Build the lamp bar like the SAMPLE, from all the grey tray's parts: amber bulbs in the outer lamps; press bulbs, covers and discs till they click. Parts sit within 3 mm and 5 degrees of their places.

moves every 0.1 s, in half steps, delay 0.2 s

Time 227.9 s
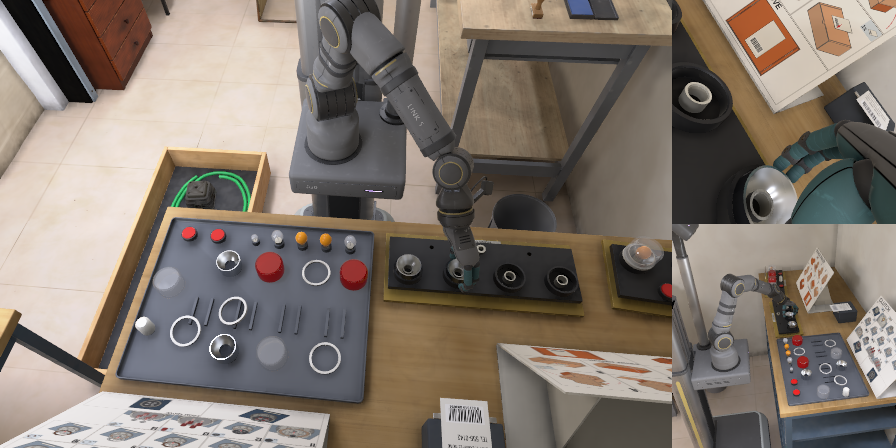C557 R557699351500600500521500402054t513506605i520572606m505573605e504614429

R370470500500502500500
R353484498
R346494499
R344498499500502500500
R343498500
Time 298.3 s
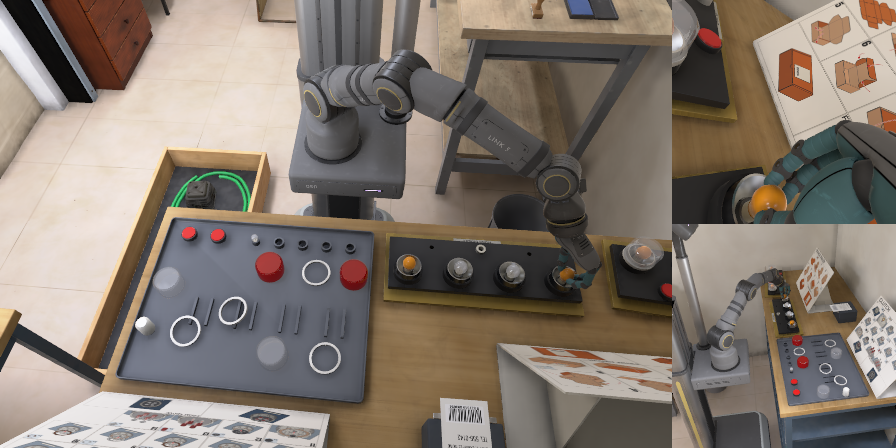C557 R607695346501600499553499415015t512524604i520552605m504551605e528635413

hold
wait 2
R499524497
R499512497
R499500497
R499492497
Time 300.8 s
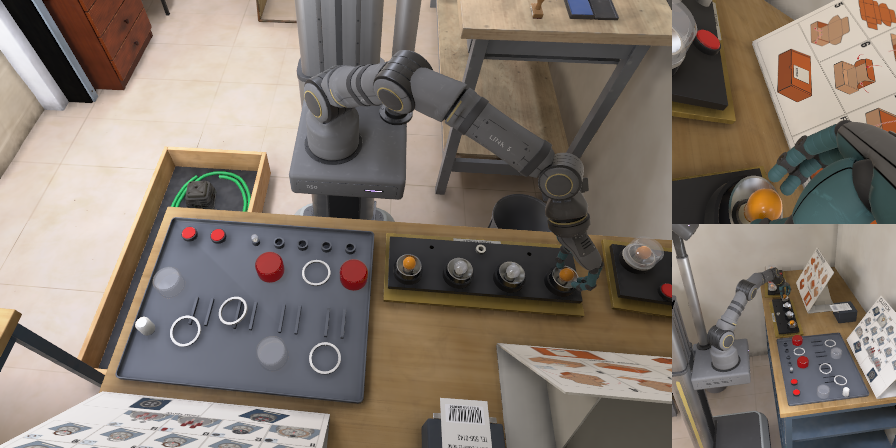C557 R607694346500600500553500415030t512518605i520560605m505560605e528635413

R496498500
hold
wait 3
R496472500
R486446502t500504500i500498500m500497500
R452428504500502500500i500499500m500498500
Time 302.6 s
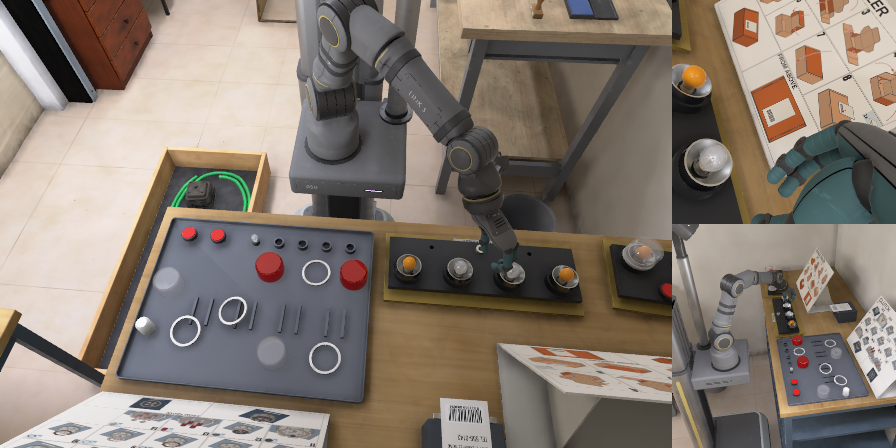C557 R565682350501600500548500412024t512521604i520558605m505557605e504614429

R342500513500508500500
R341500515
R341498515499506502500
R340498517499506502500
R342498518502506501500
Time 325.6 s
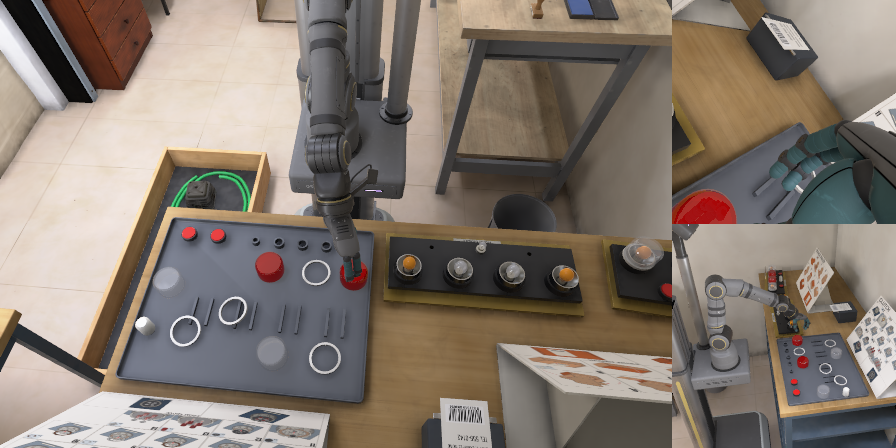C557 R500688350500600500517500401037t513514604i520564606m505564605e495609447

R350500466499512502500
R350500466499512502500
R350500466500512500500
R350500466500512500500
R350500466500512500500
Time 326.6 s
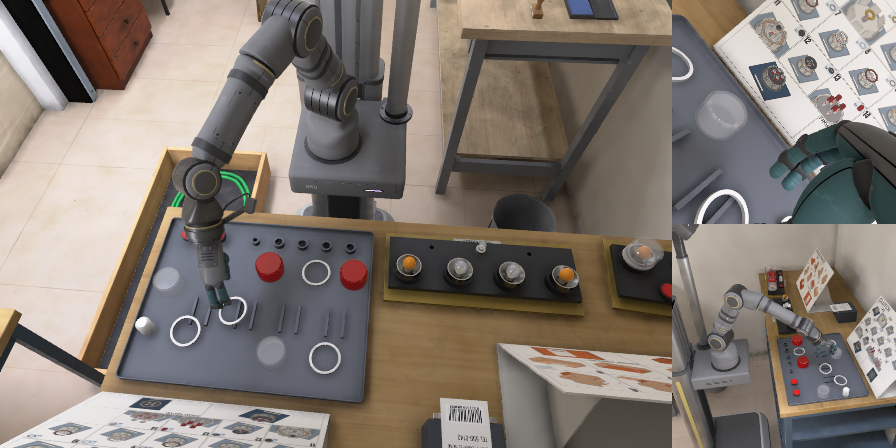C557 R443688337500600500501500400037t513514604i520564605m505564605e478616426

R354504468500512500500
R360522469500512500500
R374540473499510502500
R408558480497508501500
R442562487
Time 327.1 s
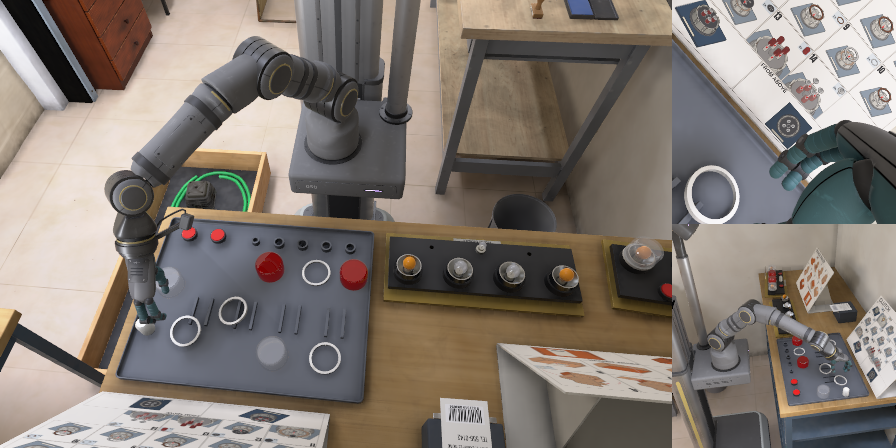C557 R415688331501600501493501400037t513514604i520564606m505564605e464630415

R475548493
R491526496
hold
hold
hold
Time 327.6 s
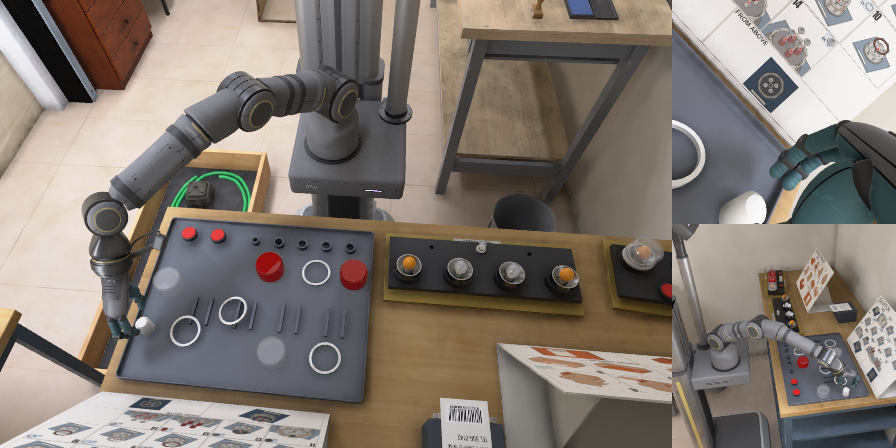C557 R403698328501600500490500401037t513514604i520564606m505564605e456642410

R500500500
hold
R502500501
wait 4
R502510501
R502524501t500503500i500497500m500498500
R503538499t500505500i500494500m500495500
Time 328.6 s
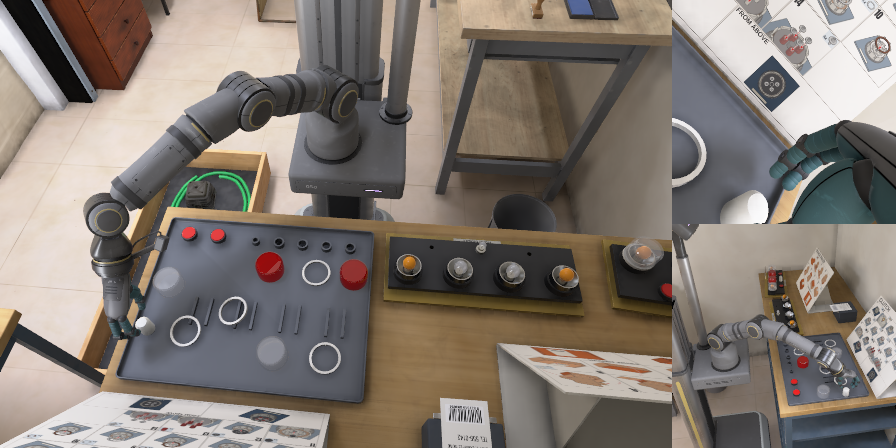C557 R403699328500600500490500401037t513514604i520564606m505564605e456642410

R501542498
R500534500t500504500i500494500m500495500
Rt500503500i500494500m500495500
Rt500503500i500494500m500495500
Rt500503500i500494499m500495500
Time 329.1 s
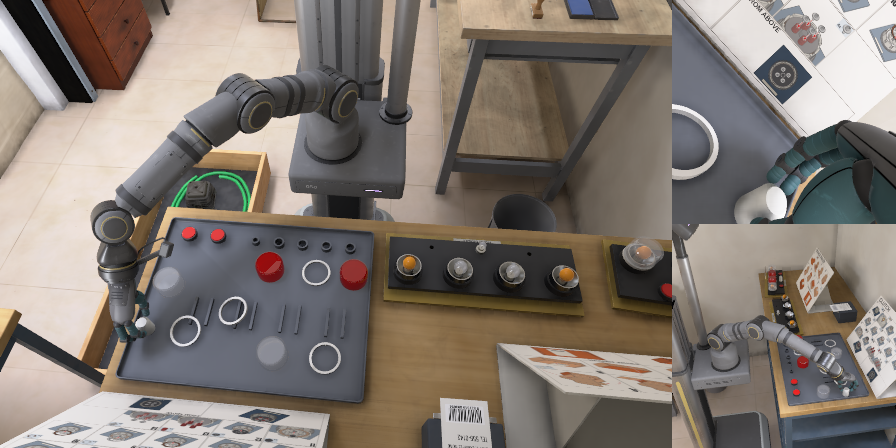C557 R403705328500600500490500401027t513519604i520557606m505559605e456643410

Rt500499500i499499499m500495500
Rt500502500i499498500m500499500
Rt501507499i499496499m500499499
Rt501511498i499495499m500498499
R501496498t501509499m500498499
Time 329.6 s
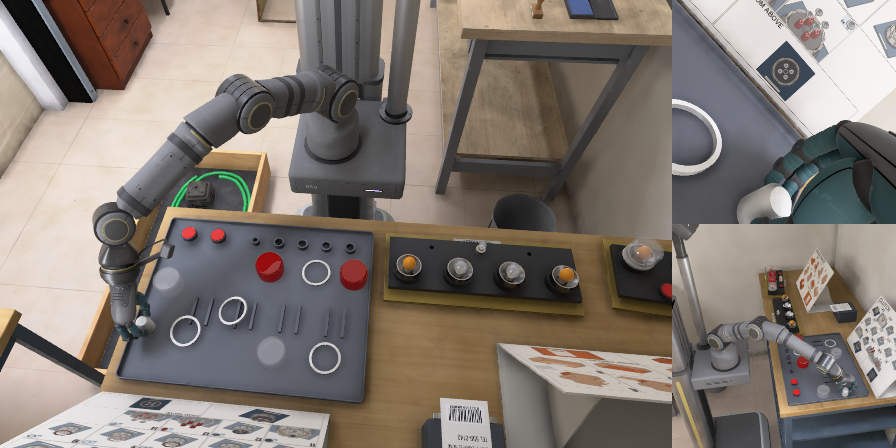C557 R403705328500600500490500401023t512518604i520553605m505554606e456643410

R501472498i499495499m500497499
R503442499m500496499
R511404501t501509498
R525382503
R562392509502498501500i499494498
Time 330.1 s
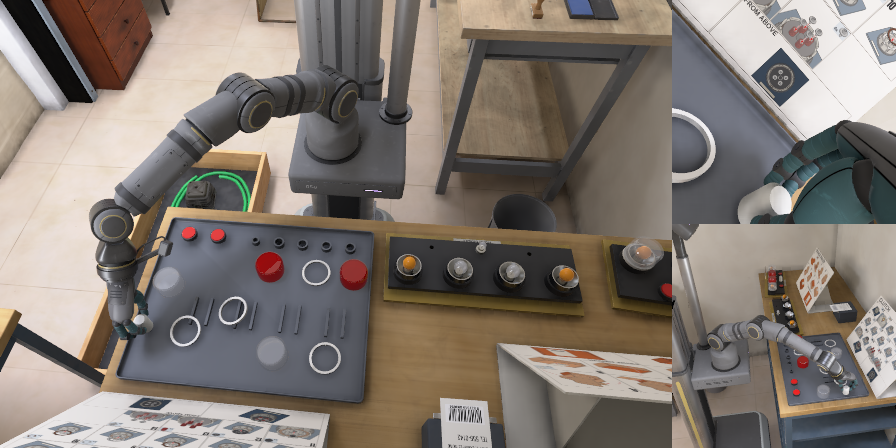C557 R403701328500600500490500401021t512520605i520553606m505554605e456642410

R601416511502496501500
R634450515502494501500
R649476516500494500500
R656490519500494500500t501511497m500496498
R657498517500494500500t501512497i499494498m500495498
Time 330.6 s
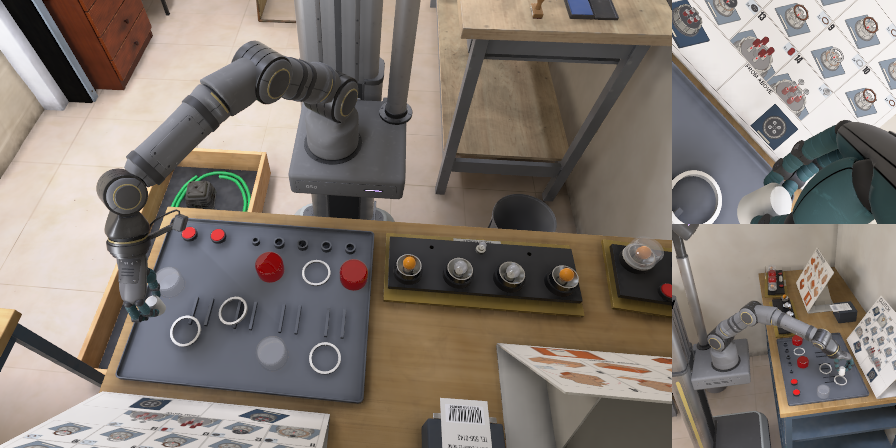C557 R418684330500600500491500400020t512520605i520552606m505554605e465629415

R658500520501494498500
R657500517501494498500
R657500517501494498500
R657500517500494500500
R659500518502494501500
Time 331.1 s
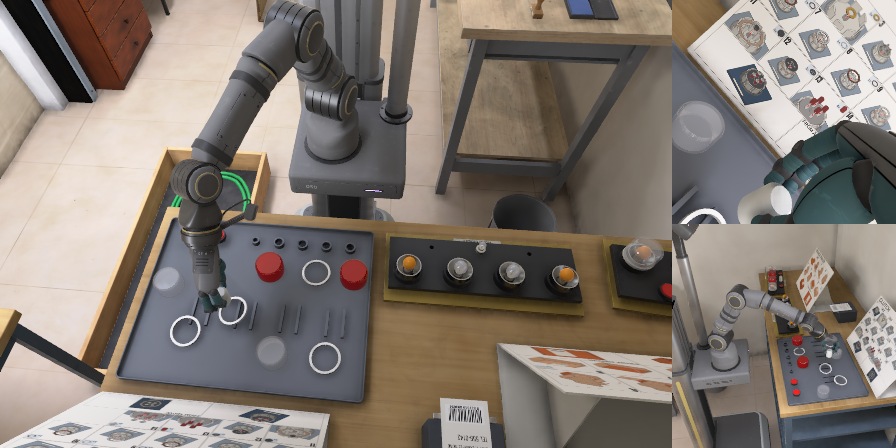C557 R448683333500600500495500400020t512521604i520552606m506554605e480616425

R656500519502494501500
R656500519503494499500
R656500519501494498500
R656500519501494498500
R657500522500494500500
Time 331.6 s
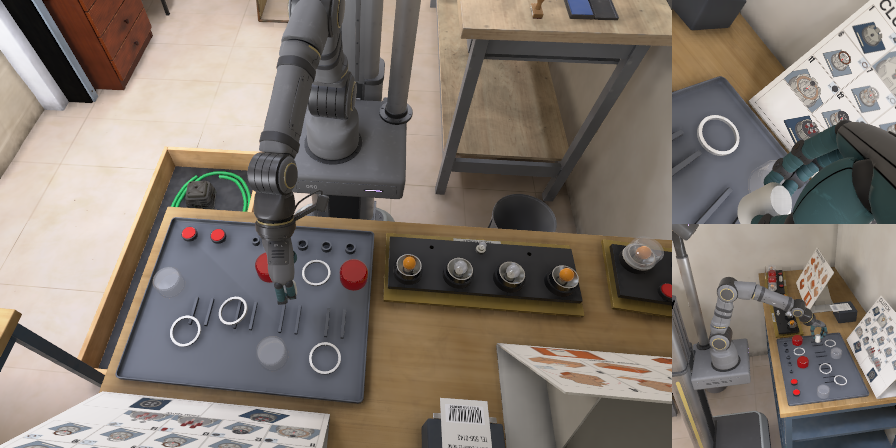C557 R478684337499600500499500400020t512521604i520552606m506554605e490611434

R656498526500494500500
R654498529500494500500
R653498535501494498500
R652500539501494498500
R652500544499494497500
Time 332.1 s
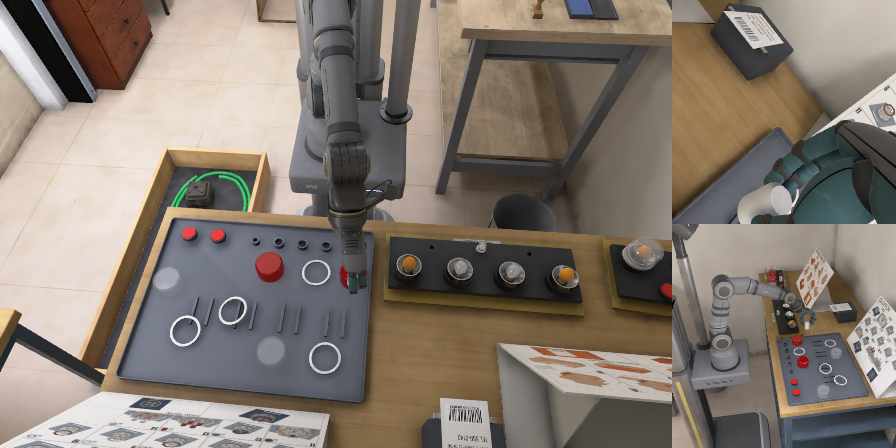C557 R508684341499600500503500400020t512521604i520552606m506554605e495610440

R650500547501494498500
R648500553
R646500556501494498500
R643498562
R642500564498494499500
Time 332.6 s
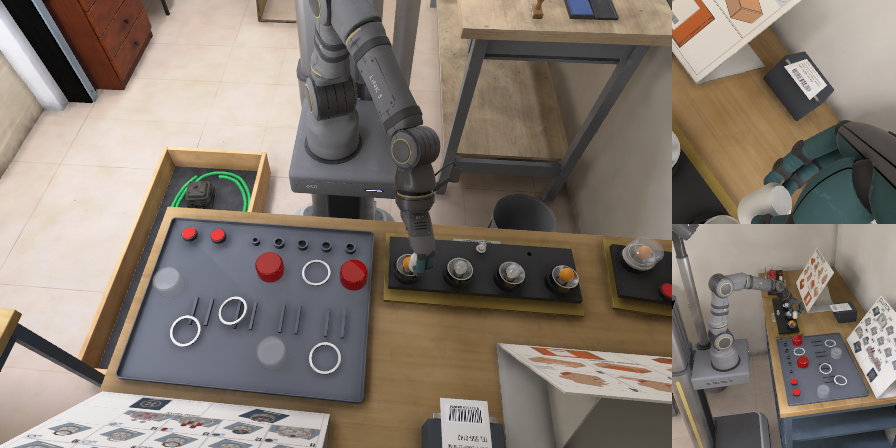C557 R537684350500600501507501400020t512521604i520552606m506554605e499610441

R640506564500494500500
R634514562
R606530551501496498500
R574542536
R539538520
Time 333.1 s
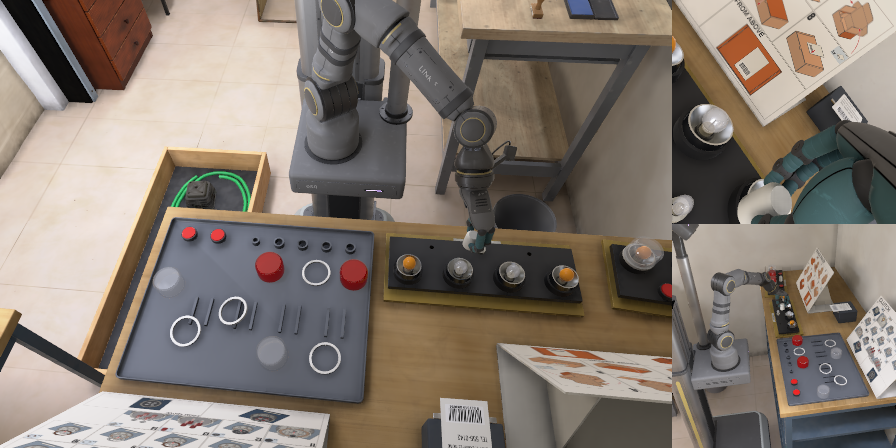C557 R565685362499600500510500401020t512521604i520552606m506554605e504611439

hold
hold
hold
R498500499
hold
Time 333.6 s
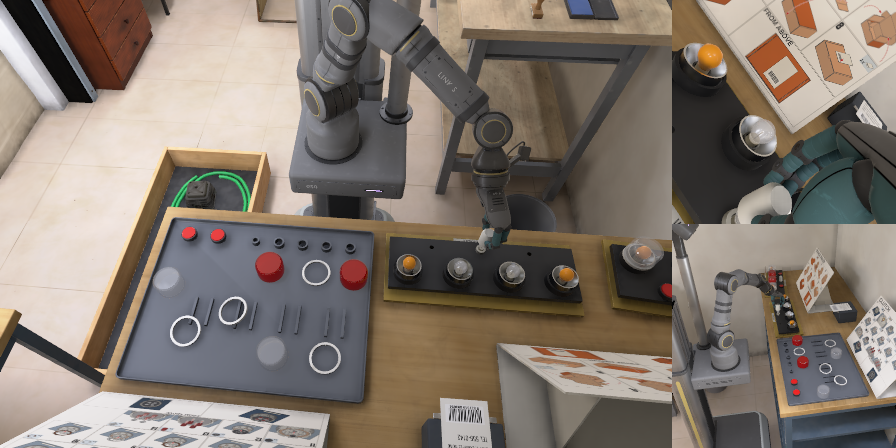C557 R572690366500600500511500401020t512521604i520552606m506554605e509613435

R498502499
R496514498
R496528498
R496536498
R498536499
R497532501
R497526501
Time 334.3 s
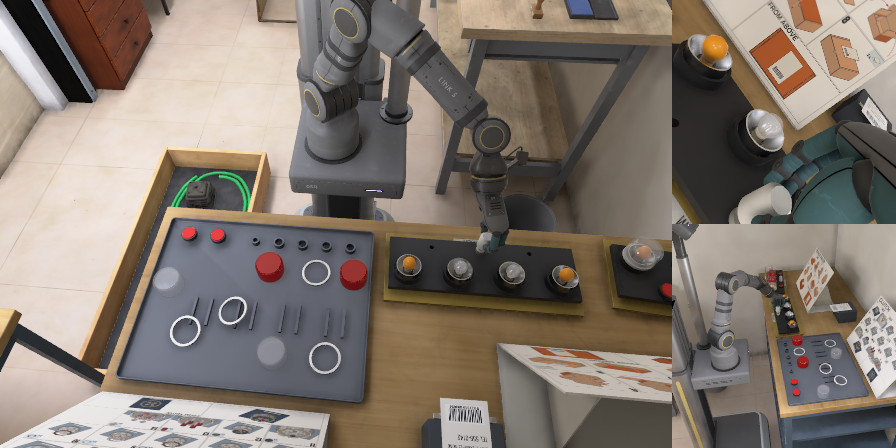C557 R572694365500600500511500401020t512521604i520552606m506554605e510613435

R496518498
R496510498
hold
hold
hold
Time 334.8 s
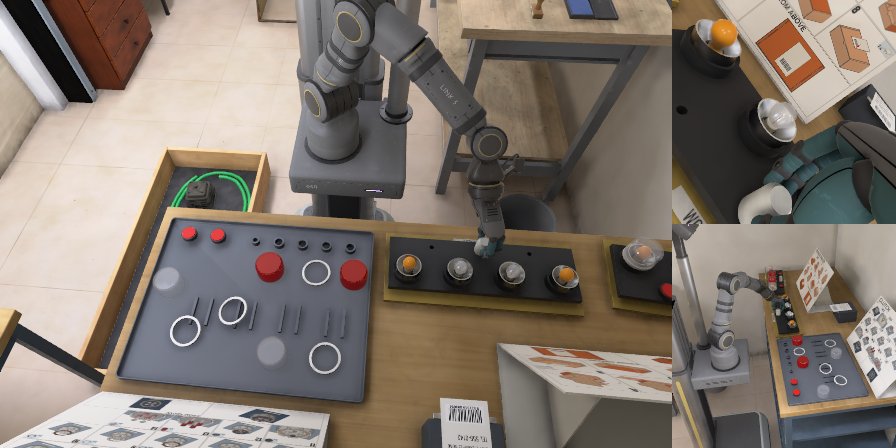C557 R572699365500600500511500401020t512521604i520552606m506554605e511614433

hold
hold
R496500498
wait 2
R498500499499500502500t501509498i500496499m499496498
R498500499t500503500i500499500m500499500
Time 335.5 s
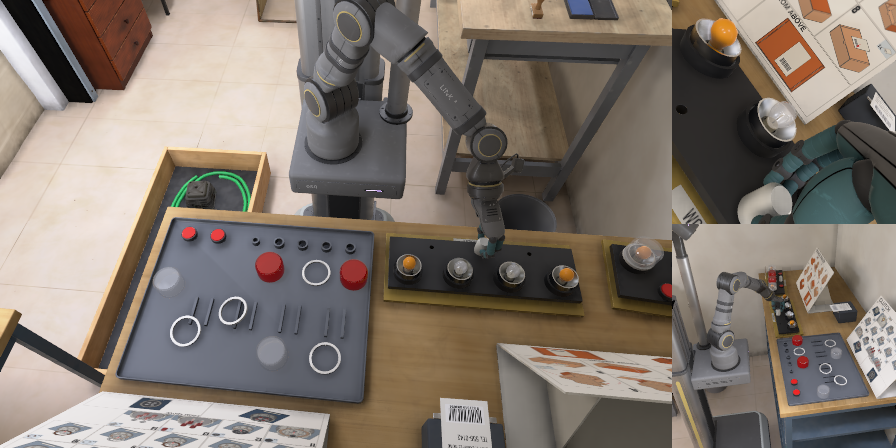C557 R572699365500600500511500401020t512521604i520552606m506554605e511614433

Rt500499500i500501500m500501500
R498500499500500500500t500499500i499501500m500501500
Rt500498500i500502500m500502500
Rt500498500i500503500m500503500
Rt500495500i500507500m500507500
Ri500508500m500507500
Rt501498500
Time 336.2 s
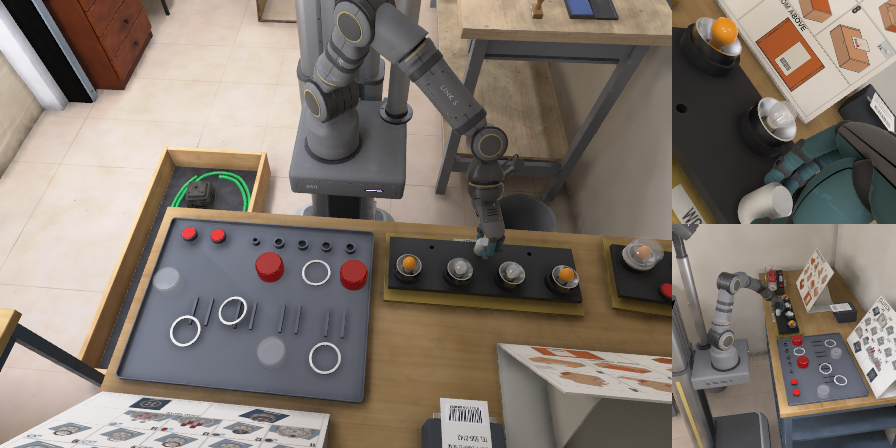C557 R572699365500600500511500401025t512518605i520555606m505556605e511614433

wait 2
Rt500501500
R498496499
R498476495
R499458488
R500460471
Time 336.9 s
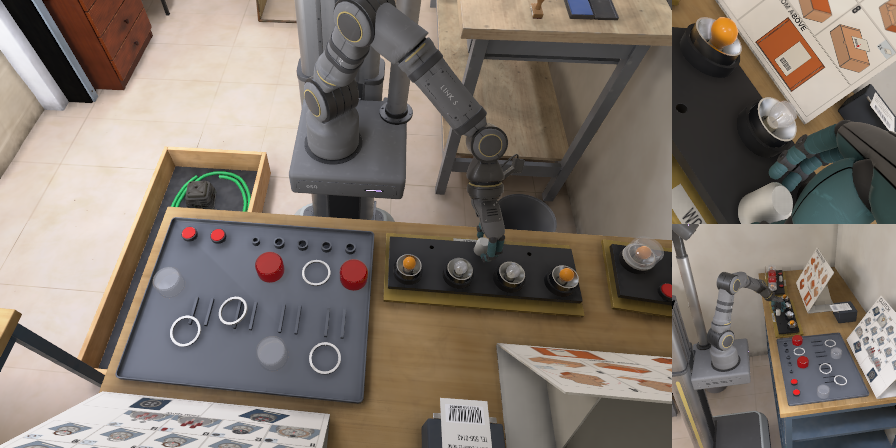C557 R572699365500600500511500401035t513515605i520563606m505563605e511614433

R500476458
R501496461
R499506473
R499512488
R497516497
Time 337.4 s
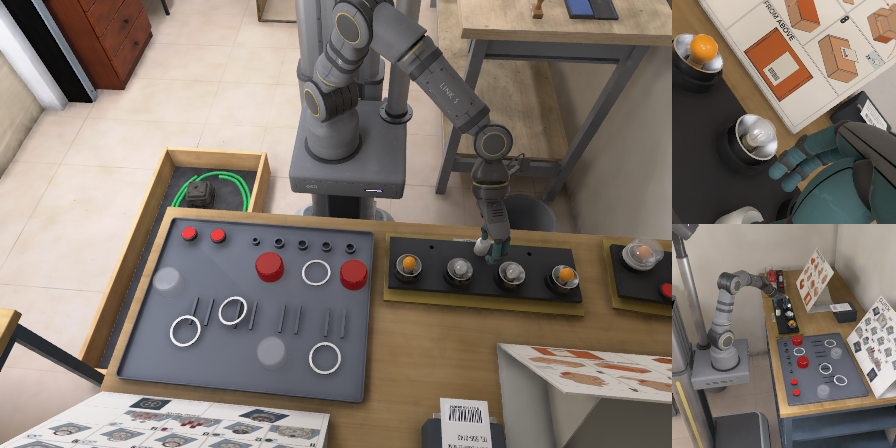C557 R572694361500600500511500401035t513515605i520563606m505563605e511614432

R496520498
R496526498t500502500
R496532498
R497538497
Rt500503500
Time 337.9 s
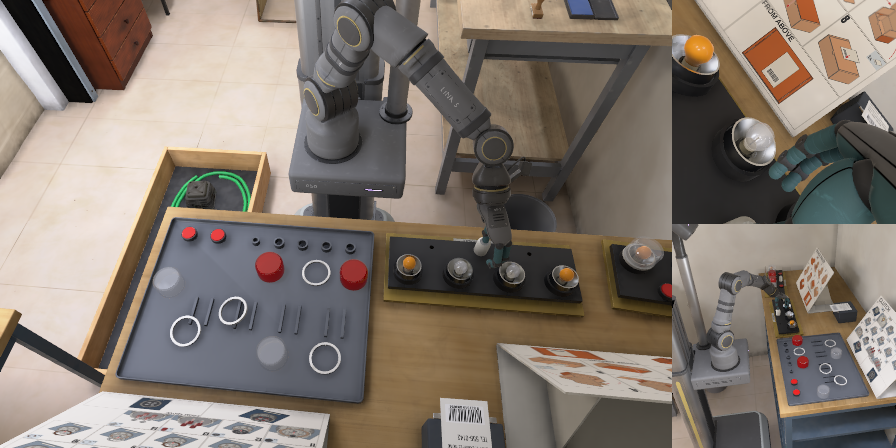C557 R572694359500600500511500401037t513514604i520563606m505563605e511615430

hold
hold
Rt501504501
hold
R496534498t502505502
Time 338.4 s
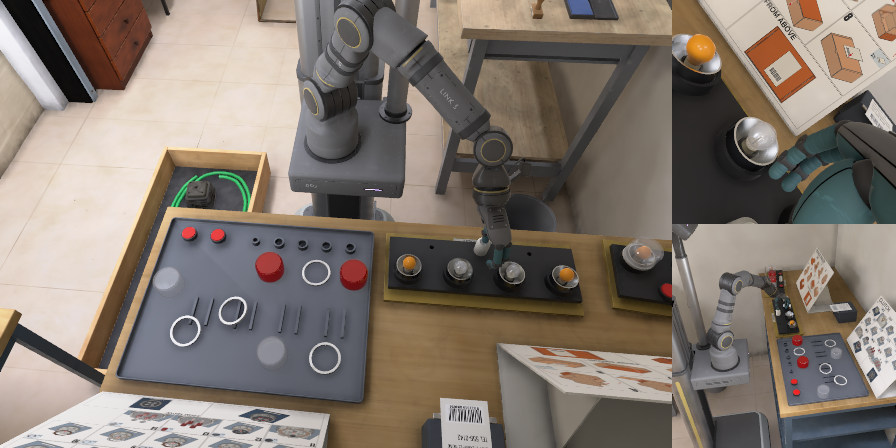C557 R572695359501600502512502401037t512514604i520563606m505563605e512615430

R496532498
R496520498t502506502
R496508498t502506501
R496502498
R497498501
R496496514t501506499
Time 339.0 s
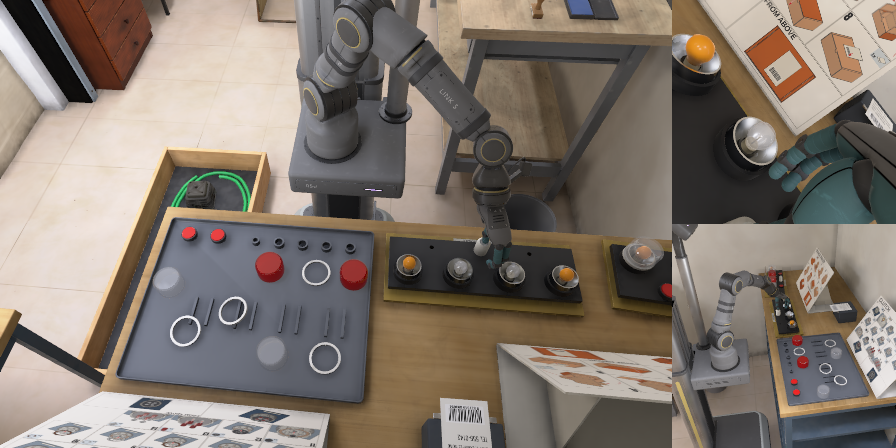C557 R572694359501600502512502401036t513515605i520563606m505563605e511615430

R494498528
R492504536
R492514536t500498500
R495524524t499496500
R497532512t499495500
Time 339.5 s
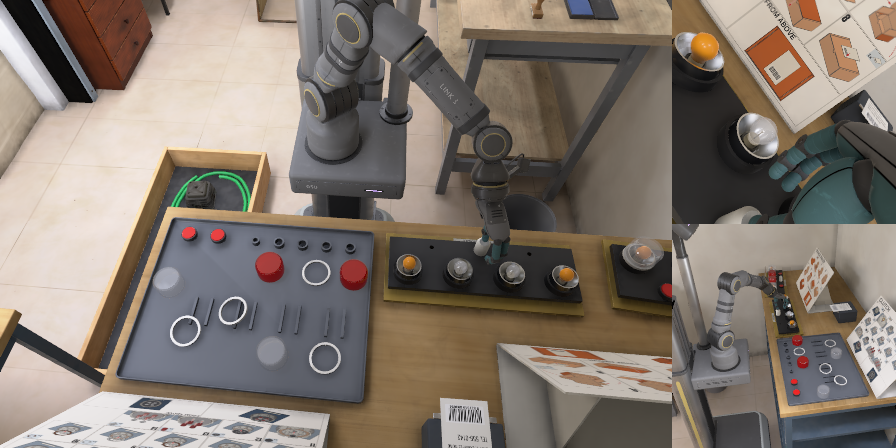C557 R572694362500600500511500401031t514520605i520563606m505563605e510614433

R498526504
R497516501
hold
Rt500504500i500495500m500497500
Rt500506500i500493500m500495500
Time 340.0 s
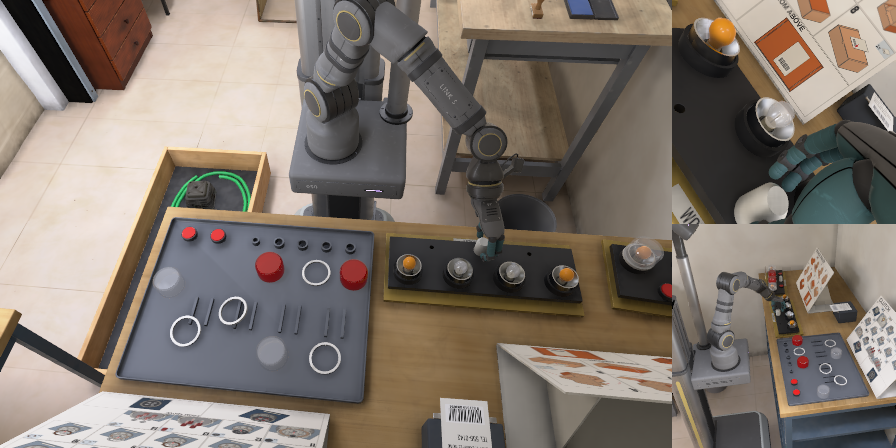C557 R571698365500600500511500401035t513515605i520563606m505563605e511614433

Rt500506500i500493500m500495500
Rt500506500i500493500m500495500
Rt500501500i500493500m500495500
Ri500497500m500495500
R498500499m500495500
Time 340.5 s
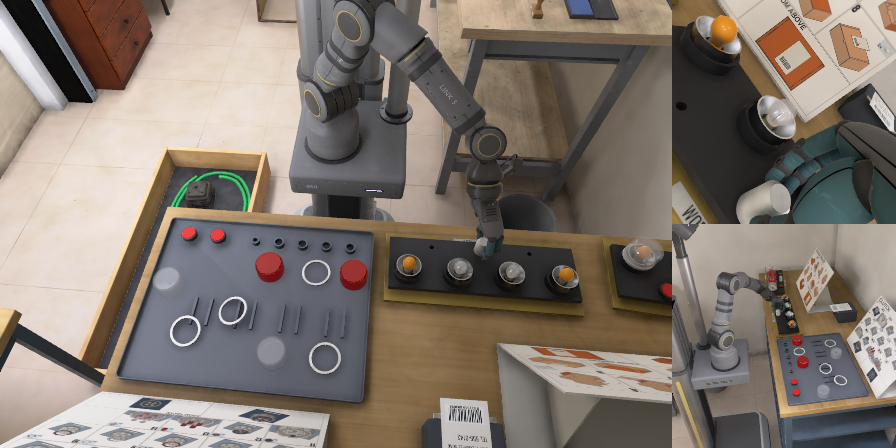C557 R571699366500600500511500401024t513520605i521555606m505558605e511614433

Ri499499499m500494500
Rt500506499i499494499m500499499
Rt500510498i499492498m500498498
Rt501514496i499491497m500496497
Rt501511497m500496498
Ri498492498
hold
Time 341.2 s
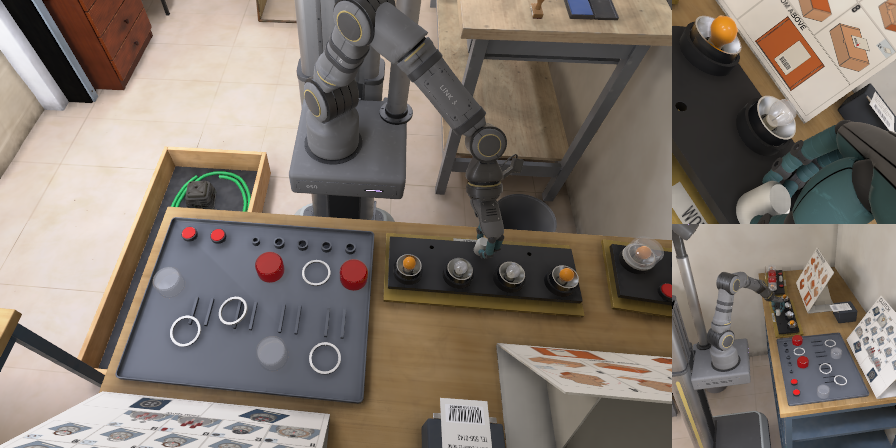C557 R571699366500600500511500401020t513521604i521553606m505553605e511614433

Rt501511498
hold
hold
R498496499t501512497m500496498
R498492499
Ri498491497m500495498
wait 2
Rt501510498i499493498m500496499
Rt500503500i500498500m500499500
Rt500499500i500501500m500501500
Rt500499500i500501500m500501500
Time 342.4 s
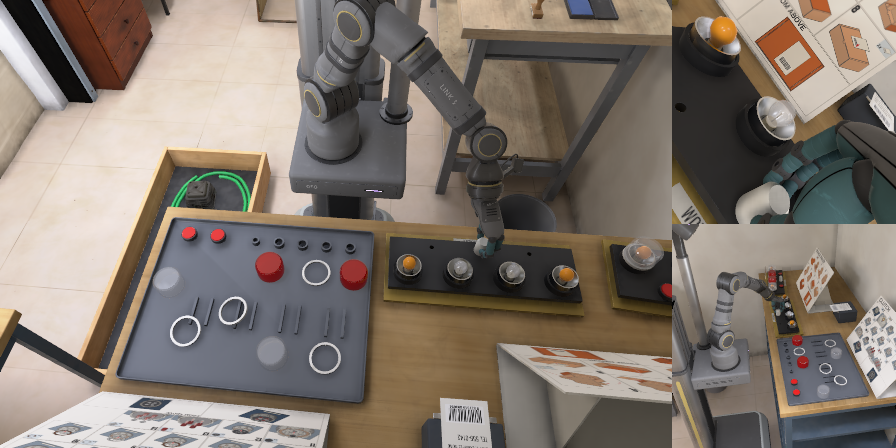C557 R571699365500600500511500401020t513520605i521553606m506553605e511614433

Rt500499499i500502499m500502499
Rt500498500i500503500m500503500
Rt500495500i499507500m500506500
Rt500496500i499508500
Rt500499500i499505499m500504500
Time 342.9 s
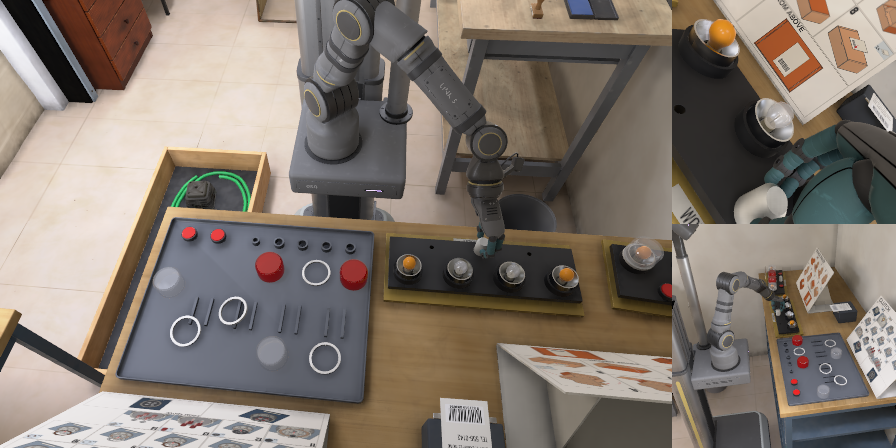C557 R571698366500600500511500401026t512518605i521556606m506557605e511614433

Rt500502500
hold
Ri500499500
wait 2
R495474497
R485450495t500498500i500502500m500502500
R453436483499504497500t500492500i500508500m500508500
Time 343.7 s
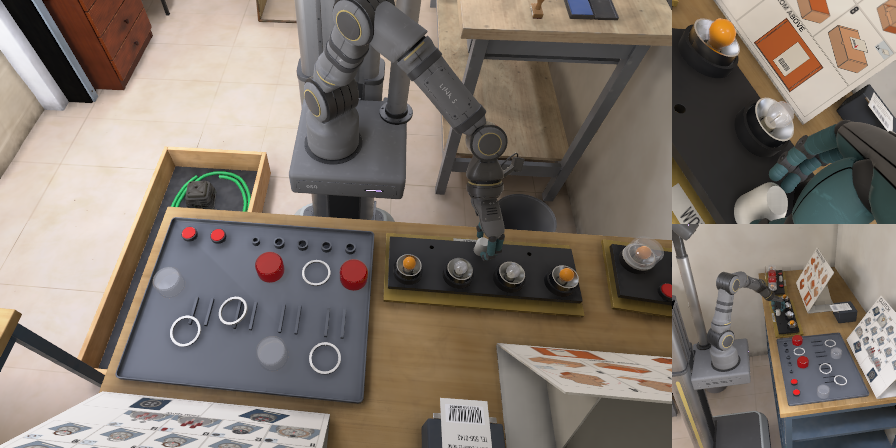C557 R571698366500600500511500401032t512517605i520561605m506562605e511614433

R417440470500506496500t500487500i500513500m500513500
R382460459501510494500t500483500i500517500m500516500
R365478453501510494500t500486500i500513500m500513500
R358490450501512494500
R353496450501512494500
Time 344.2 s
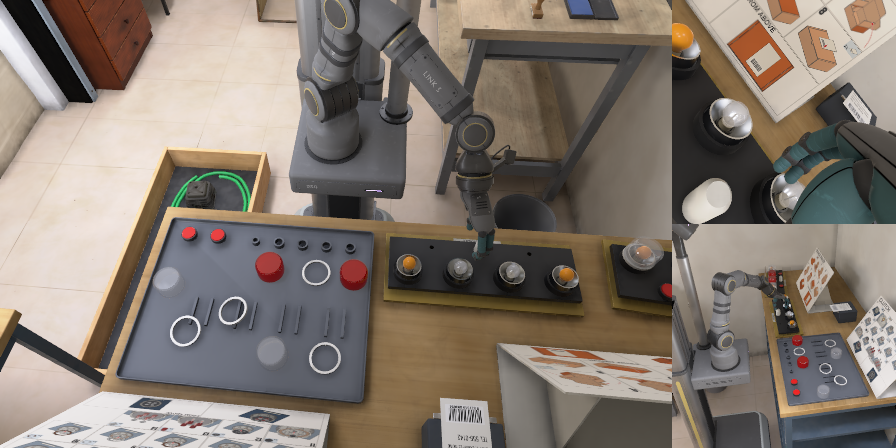C557 R562689362501600500509500400056t512505605i520574606m506574606e505611439

R353498452500512491500
R352498454500512491500
R353498456500512491500
R351500460501510494500
R350500462501510494500
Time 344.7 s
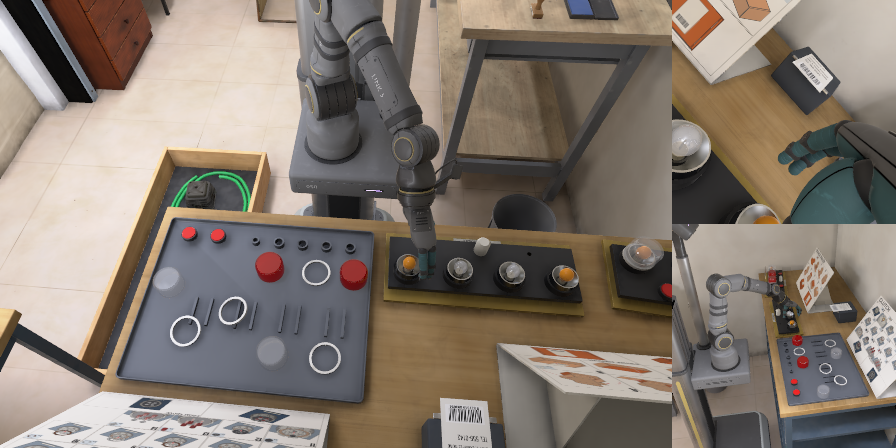C557 R535688353507600500501500400072t512496605i520581606m506581605e498609444

R349500465501510494500
R350500468499512493500
R349498470499512493500
R348498472499512493500
R347500474501510494500
